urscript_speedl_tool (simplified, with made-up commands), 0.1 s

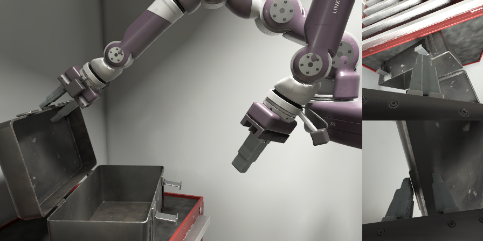R -325 114 869, -79 61 4, 61 79 -3, 32. L 117 189 656, -48 85 19, -70 -25 -67, 0. Camera 433, 0 16 99, 100 0 0

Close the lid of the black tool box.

right: speedl(in_tool([-0.001, -0.003, -0.014, 0.00, 0.00, 0.00]), a=5)
right: rq_move(167)
left: speedl(in_tool([0.002, -0.003, -0.013, 0.00, 0.00, 0.00]), a=5)
left: rq_move(255)
